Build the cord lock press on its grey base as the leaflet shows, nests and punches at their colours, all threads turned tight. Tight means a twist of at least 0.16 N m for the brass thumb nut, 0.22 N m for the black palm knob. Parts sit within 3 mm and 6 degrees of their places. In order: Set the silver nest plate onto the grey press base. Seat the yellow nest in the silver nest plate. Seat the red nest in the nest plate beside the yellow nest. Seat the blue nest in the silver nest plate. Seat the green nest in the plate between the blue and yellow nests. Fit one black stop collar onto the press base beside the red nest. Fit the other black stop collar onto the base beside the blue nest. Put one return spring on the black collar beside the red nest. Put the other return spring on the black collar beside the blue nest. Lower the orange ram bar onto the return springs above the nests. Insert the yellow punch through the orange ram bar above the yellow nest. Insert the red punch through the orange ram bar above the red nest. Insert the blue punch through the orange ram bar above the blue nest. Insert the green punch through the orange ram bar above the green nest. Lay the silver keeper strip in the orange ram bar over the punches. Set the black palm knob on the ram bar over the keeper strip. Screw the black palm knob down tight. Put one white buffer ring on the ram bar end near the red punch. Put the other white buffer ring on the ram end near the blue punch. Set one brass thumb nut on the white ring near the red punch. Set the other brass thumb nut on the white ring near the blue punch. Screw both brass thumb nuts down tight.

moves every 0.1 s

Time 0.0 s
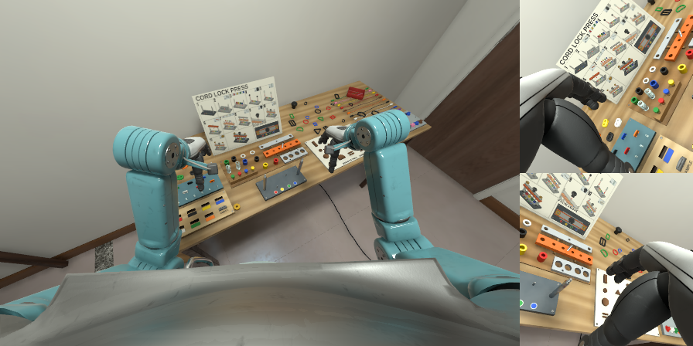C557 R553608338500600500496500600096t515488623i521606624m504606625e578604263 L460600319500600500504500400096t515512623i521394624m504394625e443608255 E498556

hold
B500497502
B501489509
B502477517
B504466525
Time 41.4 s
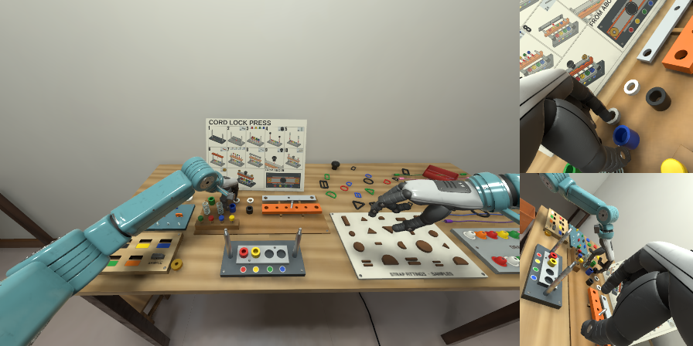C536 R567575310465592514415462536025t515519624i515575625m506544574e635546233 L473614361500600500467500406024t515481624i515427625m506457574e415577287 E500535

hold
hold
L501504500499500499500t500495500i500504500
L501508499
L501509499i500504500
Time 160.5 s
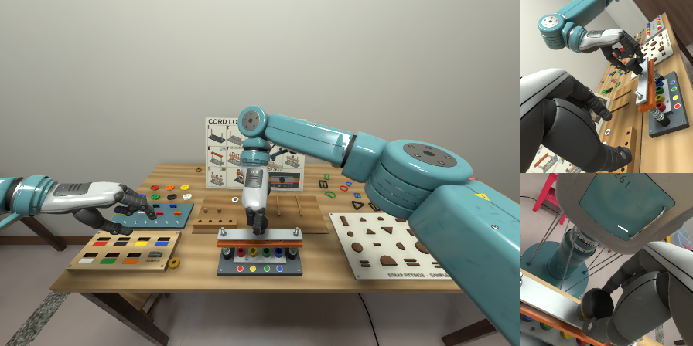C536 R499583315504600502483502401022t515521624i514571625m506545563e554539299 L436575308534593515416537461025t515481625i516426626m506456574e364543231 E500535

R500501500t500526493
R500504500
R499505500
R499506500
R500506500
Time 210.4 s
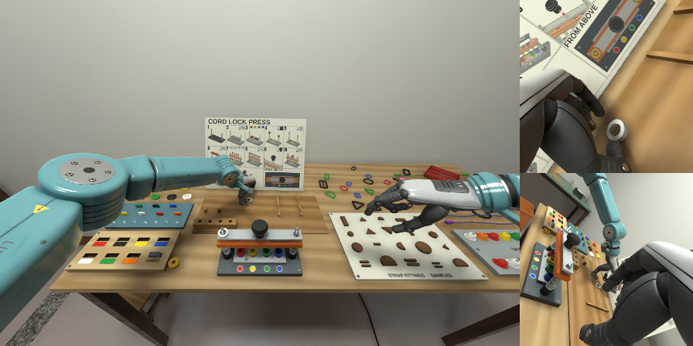C536 R565574309466593515415463538032t515514624i515579625m506544574e635543232 L488620373500600499463499407022t517479606i517427608m506456574e433545299 E500535

L502507504501495500500
hold
hold
L500504500
L500507501
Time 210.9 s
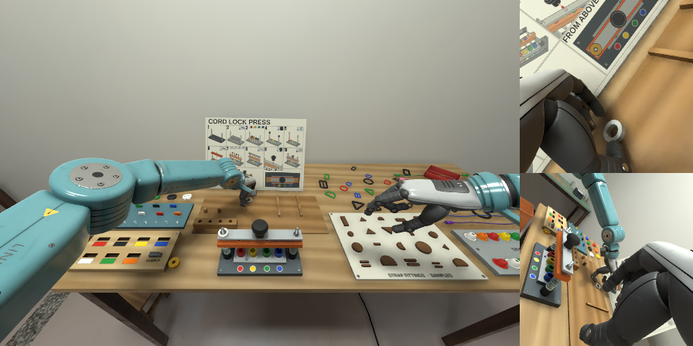C536 R565574309466593515416463538032t515514624i515579625m506544574e635543232 L488622373500600500466500406022t517479606i517427608m506456574e435548299 E500535

L500509500
L500508500
hold
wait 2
Lt500495500i500505500
hold
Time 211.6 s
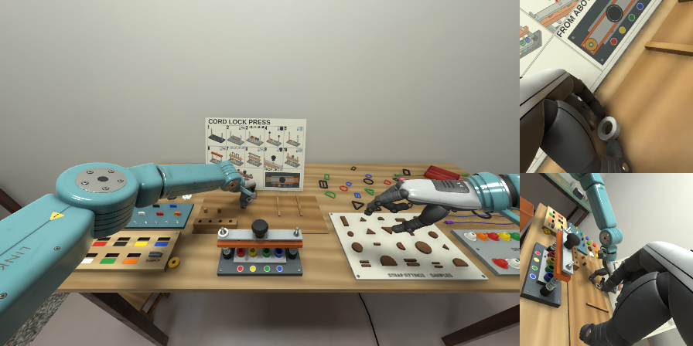C536 R565574309466593515416463538032t515514624i515579625m506544574e635543232 L488625374501600500466500406022t517479606i517427608m506456574e436550299 E500535

Li500505500
L500501500t500498500i500505500
hold
Lt500498500i500504500
Lt501497500i501504500
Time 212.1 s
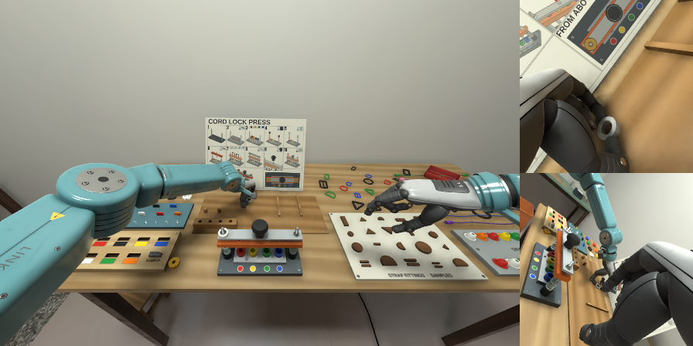C536 R565574309466593515416463538032t515514624i515579625m506544574e635543232 L488625374501600500466500406012t517473606i518436607m506456574e436550299 E500535

Lt501497500i501504501
Lt500500499i500501500
Lt500498498i500503498m500500498
Lt500494497i500505497m500500497
Lm500500497
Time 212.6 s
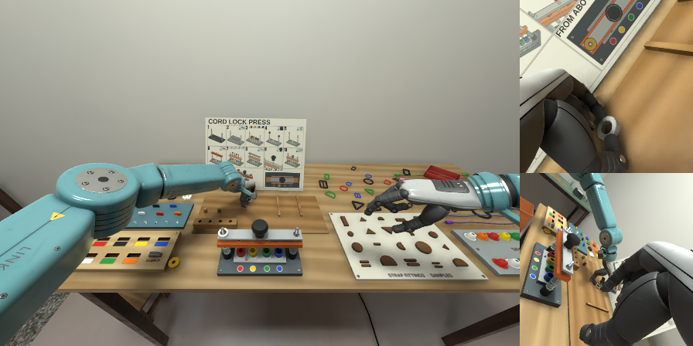C536 R565574309466593515416463538032t515514624i515579625m506544574e635543232 L488625374501600500466500406010t518472606i518437607m506456572e436550299 E500535

L500496500t500493498i501507498m500500497
L500488500t500494498m500500497
L505476496m500500497
L512466488m500500497
L520464480
